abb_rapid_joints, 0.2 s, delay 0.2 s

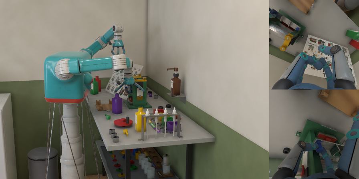R joints 98 17 -84 86 93 -65 4, 410 101 115, 7 24 -97, 8 97 24, 12, tips 0 5 116, 101 0 103, 0 30 125, -98 0 107. L joints 83 91 -40 120 -56 113 -116, 309 348 345, -1 0 -100, -100 -9 1, 33, tips 0 22 123, -15 0 95, 0 -24 123, -29 0 123. Torso joints 459. Base. Camera 512 -2303 646, -3 98 -21, 100 3 0
T_ROB_R: MoveAbsJ [98.3,16.7,-84.3,86.3,93.3,-65.2,4.5], vmax, fine, tool0;
T_ROB_R: g_MoveTo 12.3;
T_ROB_R: Set_thumb [0.0,4.5,115.7];
T_ROB_R: Set_index [101.3,0.0,103.4];
T_ROB_R: Set_middle [0.0,30.2,125.0];
T_ROB_R: Set_ring [-97.6,0.0,106.7];
T_ROB_L: MoveAbsJ [82.9,91.2,-39.9,120.1,-56.4,113.0,-116.2], vmax, fine, tool0;
T_ROB_L: g_MoveTo 32.8;
T_ROB_L: Set_thumb [0.0,21.7,123.3];
T_ROB_L: Set_index [-15.0,0.0,95.1];
T_ROB_L: Set_middle [0.0,-24.5,123.3];
T_ROB_L: Set_ring [-28.7,0.0,123.4];
Set_torso [458.9];
Set_base [0.0,0.0,0.0];

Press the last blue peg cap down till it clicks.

T_ROB_R: MoveAbsJ [98.6,16.8,-83.9,86.4,93.7,-65.6,4.4], vmax, fine, tool0;
T_ROB_R: g_MoveTo 0.0;
T_ROB_R: Set_thumb [0.0,10.7,110.5];
T_ROB_R: Set_index [101.6,0.0,103.2];
T_ROB_R: Set_middle [0.0,35.2,125.0];
T_ROB_R: Set_ring [-97.5,0.0,105.9];
T_ROB_L: g_MoveTo 32.5;
T_ROB_L: Set_index [-15.3,0.0,94.8];
T_ROB_L: Set_middle [0.0,-24.8,123.4];
T_ROB_L: Set_ring [-28.4,0.0,123.3];
Set_base [0.1,0.0,0.0];
